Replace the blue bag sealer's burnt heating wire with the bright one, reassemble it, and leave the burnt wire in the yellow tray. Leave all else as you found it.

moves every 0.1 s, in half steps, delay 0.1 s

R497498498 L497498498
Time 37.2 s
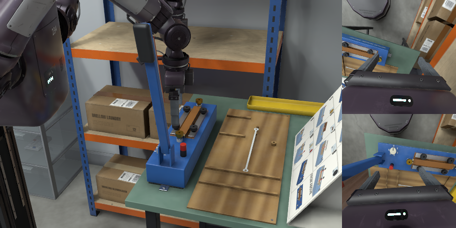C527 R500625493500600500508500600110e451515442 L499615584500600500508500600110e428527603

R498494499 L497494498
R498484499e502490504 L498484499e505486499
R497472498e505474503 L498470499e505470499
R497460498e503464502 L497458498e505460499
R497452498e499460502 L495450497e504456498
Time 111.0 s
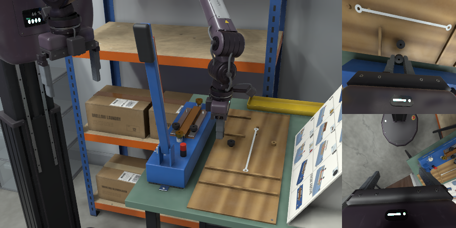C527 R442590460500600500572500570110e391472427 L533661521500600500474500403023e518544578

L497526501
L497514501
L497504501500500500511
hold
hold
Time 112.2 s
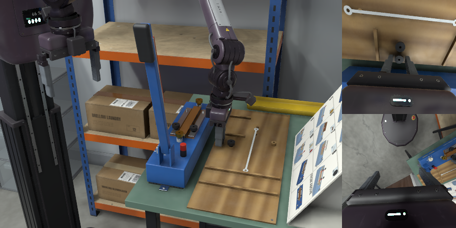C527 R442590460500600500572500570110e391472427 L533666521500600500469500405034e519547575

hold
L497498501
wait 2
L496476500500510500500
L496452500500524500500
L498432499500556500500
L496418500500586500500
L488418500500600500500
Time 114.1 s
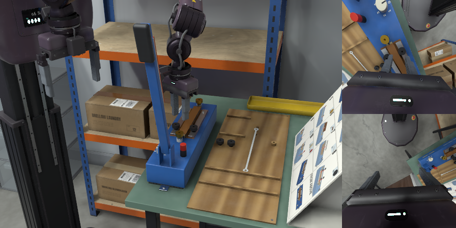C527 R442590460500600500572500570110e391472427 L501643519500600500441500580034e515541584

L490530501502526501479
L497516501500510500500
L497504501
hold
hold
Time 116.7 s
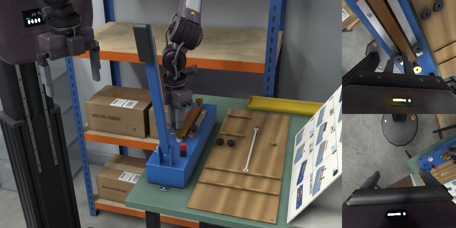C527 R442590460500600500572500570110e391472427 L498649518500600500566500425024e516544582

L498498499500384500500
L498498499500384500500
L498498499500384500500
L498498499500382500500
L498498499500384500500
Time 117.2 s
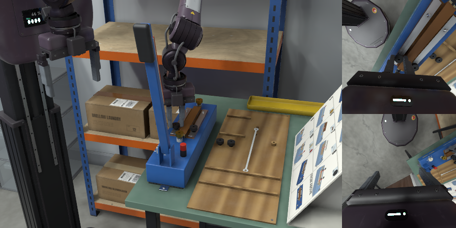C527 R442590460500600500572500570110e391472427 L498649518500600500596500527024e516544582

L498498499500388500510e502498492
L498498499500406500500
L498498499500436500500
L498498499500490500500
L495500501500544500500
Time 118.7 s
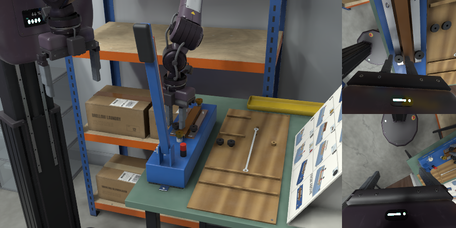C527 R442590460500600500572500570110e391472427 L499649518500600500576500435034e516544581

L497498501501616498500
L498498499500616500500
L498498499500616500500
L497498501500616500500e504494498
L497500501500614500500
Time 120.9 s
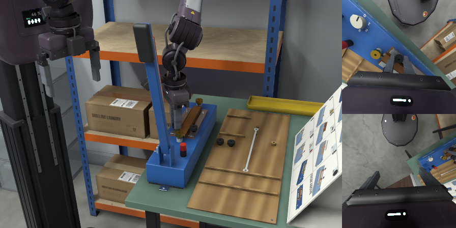C527 R442590461500600500572500570110e391472427 L498649518500600500466500594024e517543580

L498498499500384500500
L498498499500384500500
L498498499500384500500
L497498501500384500500
L497498501500384500500e503494495
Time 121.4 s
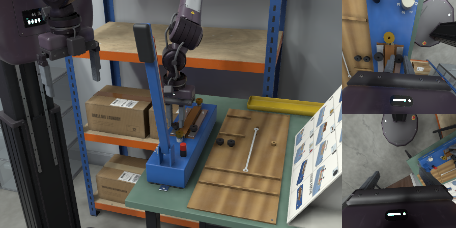C527 R442590461500600500572500570110e391472427 L498649518500600500402500517024e516543581

L497498501500384500500
L497498501500384500500
L497498501500384500500
L497498501500384500500
L497498501500384500500
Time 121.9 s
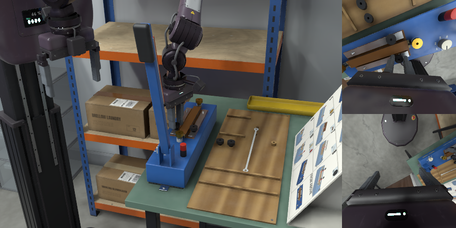C527 R442590460500600500572500570110e391472427 L498649518500600500441500419024e517543581

L497498501500384500500
L497498501500384500500
L497498501500384500500
L497498498500384500500
L497498498500384500500
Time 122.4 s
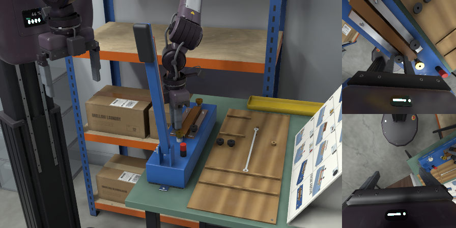C527 R442590460500600500572500570110e391472427 L499649519500600500548500412024e516544581

L497498498500384500500
L498498499500384500500e504496498
L498498499500384500500
L498498499500382500500
L498498499500382500500
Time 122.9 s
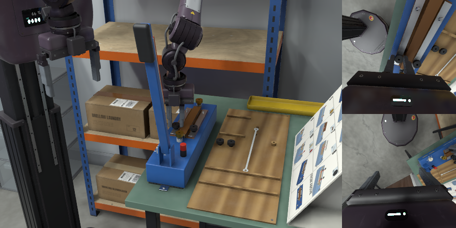C527 R442590460500600500572500570110e391472427 L498649519500600500600500505024e516544581

L498498499500384500500
L498498499498388499510
L498498499498406499509
L498498499500436500500
L498498499500490500500
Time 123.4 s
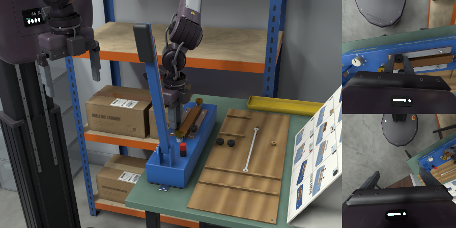C527 R442590460500600500572500570110e391472427 L498649519500600500546500589024e516544582

L498498499500544500500
L497498501500582500500
L496498502500606500500e505492496
L495500501500614500500
L497498498500616500500
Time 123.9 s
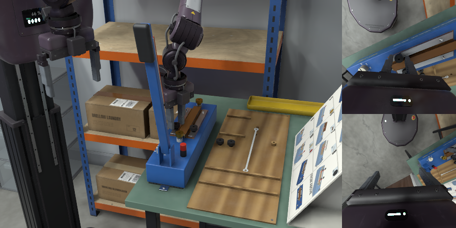C527 R442590460500600500572500570110e391472427 L498649519500600500580500560033e516544581

L497498501500616500500
L497500501500616500500
L497500501500616500500
L498498499500616500500
L498498499500616500500
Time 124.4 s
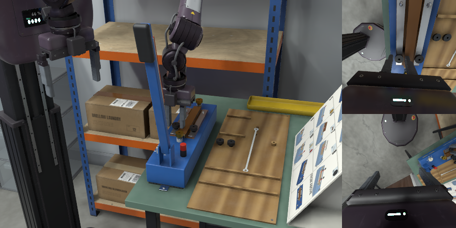C527 R442590460500600500572500570110e391472427 L498649518500600500589501454033e516544581

L497498501498616499500
L497498501498616499500
L497498501500616500500e504496498
L497498501500616500500
L498498499500616500500
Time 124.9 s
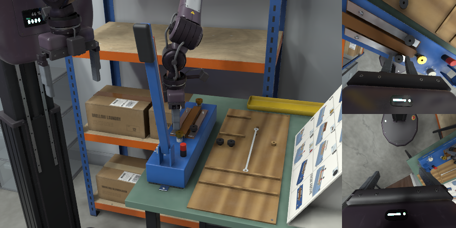C527 R442590461500600500572500570110e391472427 L498649519500600500497500400033e516543581

L497500501500616500500
L498500499498616499500
L497498501498616499500
L497498501500616500500e505494496
L497498501500616500500
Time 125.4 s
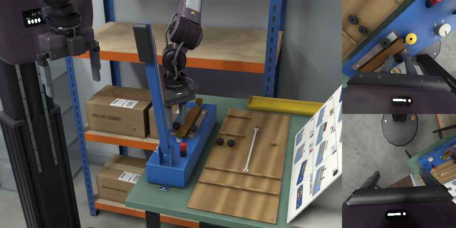C527 R442590460500600500572500570110e391472427 L498649518500600500409500459033e516543581

L498498499500616500500
L497498501500616500500
L497498501500616500480
L497498501500616500500
L498500499498608499500
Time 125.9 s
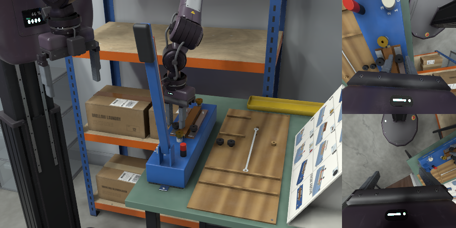C527 R442590460500600500572500570110e391472427 L498649518500600500424500565033e517543581

L497500501500566500500
L497498501500522500500
hold
hold
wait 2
L498498499500450500500
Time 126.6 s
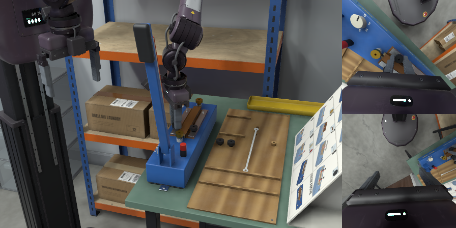C527 R442590461500600500572500570110e391472427 L498649518499600500466500594024e517543581

L498498499500400500500e503496495
L498498499501386498500
L498498499501386498500
L498498499500382500500
L498498499500382500500
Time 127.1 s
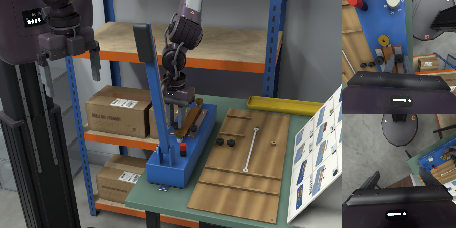C527 R442590461500600500572500570110e391472427 L498649518500600500408500539024e517543580

L498498499500384500500
L498498499500384500500
L498498499500384500500
L498498499500384500500
L498498499500384500500
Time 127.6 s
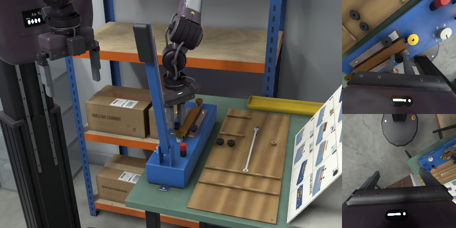C527 R442590460500600500572500570110e391472427 L498649518500600500425500434024e516543581

L498498499501384498500e505498496
L498498499501384498500
L498498499501384498500
L498498499500382500500
L498498499500384500500
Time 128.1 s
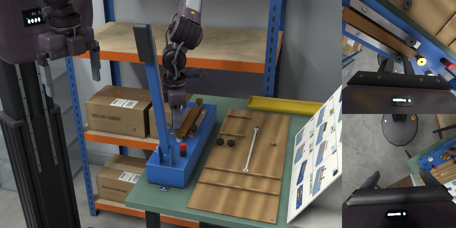C527 R442590461500600500572500570110e391472427 L498649518500600500527500404024e516544581

L498498499500384500500
L498498499500384500500
L498498499500384500500e502498492
L498498499500384500500
L498498499500384500500
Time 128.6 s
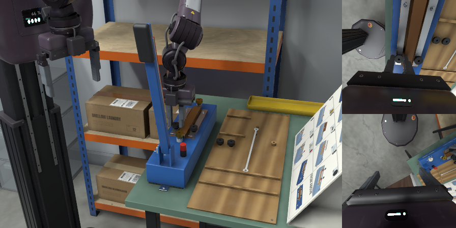C527 R442590461500600500572500570110e391472427 L498649518500600500598500483024e516544581

L498498499500382500500
L498498499500384500500
L498498499500388500510
L498498499500406500509
L498498499500434500500
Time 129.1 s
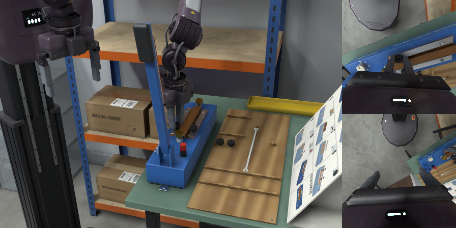C527 R442590460500600500572500570110e391472427 L498649518500600500559500580024e516544582

L498498499500490500500
L498498499500544500500
L495498501500582500500
L495498501500606500500e503496495
L497498501500616500500
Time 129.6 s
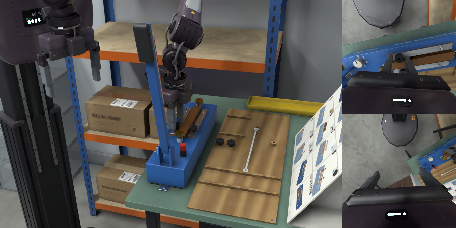C527 R442590460500600500572500570110e391472427 L499649518500600500565500576033e516544582

L498498499500616500500
L496500502500616500500
L497500501500616500500
L497498501501616498500
L497498501500616500500
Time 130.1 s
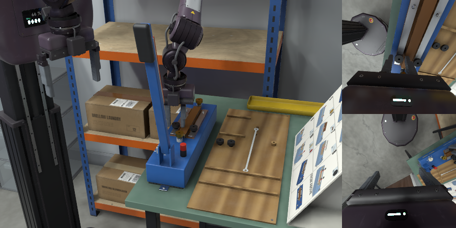C527 R442590460500600500572500570110e391472427 L498649518499600500597501475033e516544581

L497498501500616500500
L497500501498616499500e501494494
L497500501500616500500
L498498499500616500500
L497498501500616500500
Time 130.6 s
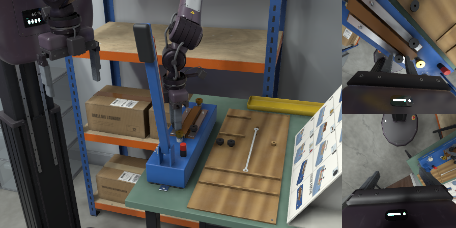C527 R442590461500600500572500570110e391472427 L498649518500600500520500402033e517543581

L498498499498616499500
L498498499498616499500
L497498501500616500500
L497498501500616500500
L497498501500616500500
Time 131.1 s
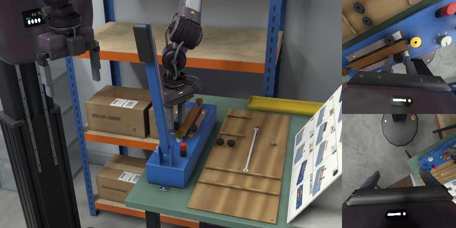C527 R442590461500600500572500570110e391472427 L498649518500600500420500440033e516543581

L497498501500616500500e504494493
L498500499500616500500
L498498499498616499500
L496498502500616500480
L497498501500616500500
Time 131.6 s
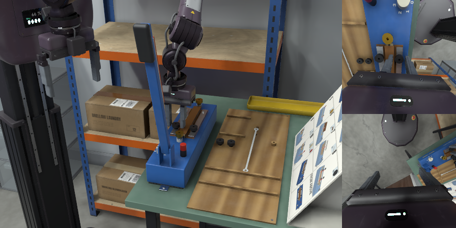C527 R442590460500600500572500570110e391472427 L498649518500600500411500546033e517543581

L498500499500608500500
L498500499500568500500
L497498501
hold
hold
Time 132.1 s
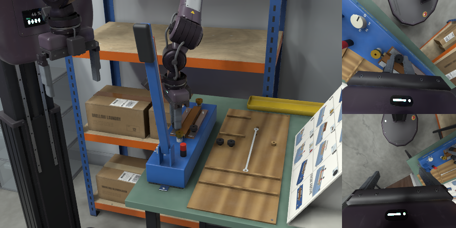C527 R442590461500600500572500570110e391472427 L498649518499600500466500594024e517543581

hold
hold
L498498499500450500500
L498498499500400500500
L498498499501386498500
L498498499501386498500
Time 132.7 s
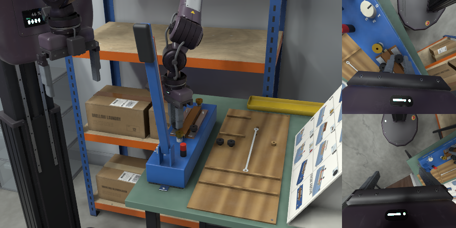C527 R442590461500600500572500570110e391472427 L498649518499600500433500575024e517543581

L498498499500384500500e503496499
L498498499500382500500
L498498499500384500500
L498498499500384500500
L498498499500384500500
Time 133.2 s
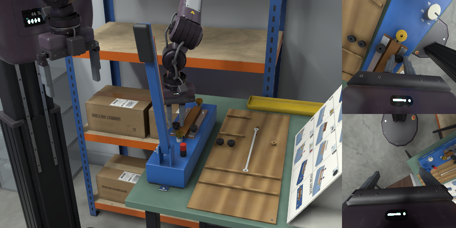C527 R442590461500600500572500570110e391472427 L498649518500600500404500473024e517543581

L498498499500384500500
L498498499501384498500
L498498499501384498500
L498498499500384500500e503496495
L498498499500384500500
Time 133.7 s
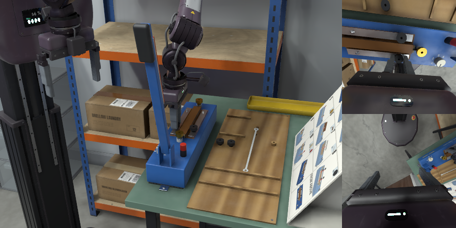C527 R442590461500600500572500570110e391472427 L498649518500600500482500402024e516544581

L498498499501384498500
L498498499501382498500
L498498499500384500500
L498498499500384500500
L498498499500384500500
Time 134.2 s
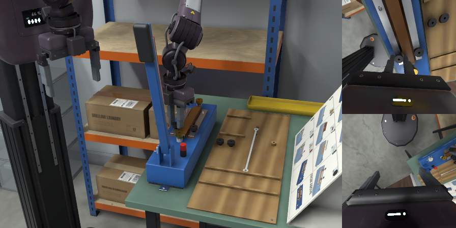C527 R442590461500600500572500570110e391472427 L498649518500600500581500442024e516544581

L498498499500384500500
L498498499500384500500
L498498499500384500500
L498498499500382500500e503496495
L498498499500386500510
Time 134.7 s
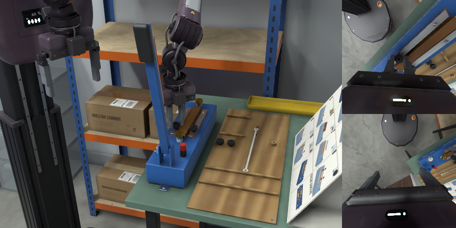C527 R442590461500600500572500570110e391472427 L498649518500600500588500548024e516544582

L498498499500406500509
L498498499500436500500
L497498501500490500500
L495498501500544500500
L495498501500584500500
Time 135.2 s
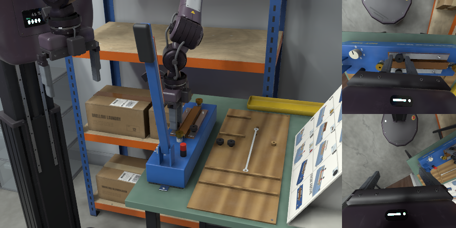C527 R442590460500600500572500570110e391472427 L499649518500600500539500592034e516544581

L497500501500606500500
L497500501500614500500
L497498501500616500500
L497498501500616500500
L497498501500616500500
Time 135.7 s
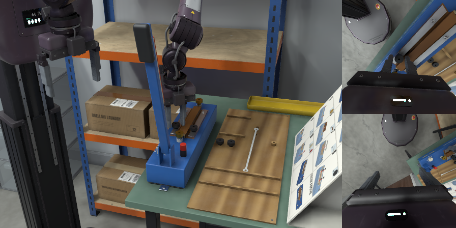C527 R442590460500600500572500570110e391472427 L498649518499600500598500519033e516544582

L497498501500616500500e505494491
L497498501498616499500
L498498499498616499500
L497500501501616498500
L498500499501616498500
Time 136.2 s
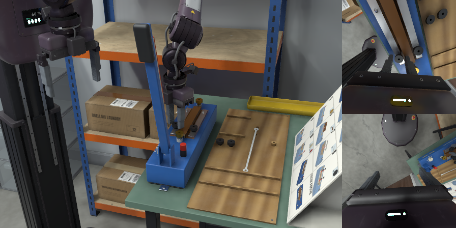C527 R442590460500600500572500570110e391472427 L498648518500600500560500420033e516543581

L498498499500616500500
L497498501500616500500
L497498501500616500500
L497498501500616500500
L497498501500616500500
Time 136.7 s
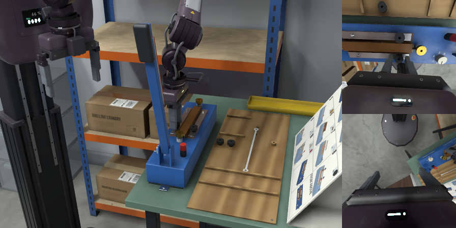C527 R442590460500600500572500570110e391472427 L498649518500600500454500411033e516544581

L497498501500616500500e503494495
L498500499500616500500
L497498498499616502500
L496498500500616500500
L497498501498616499500
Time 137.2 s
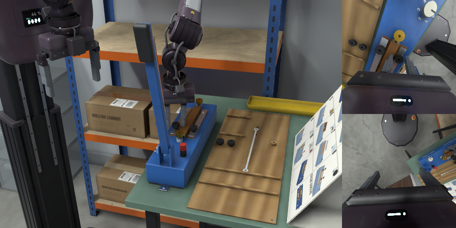C527 R442590460500600500572500570110e391472427 L498649518500600500400500503033e517543581

L497498501500616500480
L497498501500616500500
L497500501500608500500
L497500501500568500500
hold
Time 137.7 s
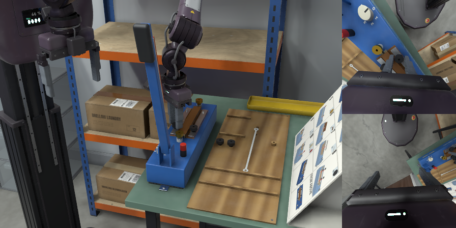C527 R442590460500600500572500570110e391472427 L498649518500600500457500590023e516543581

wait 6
L498500499
hold
hold
L498500499500452500500e504496493
L498500499500402500500
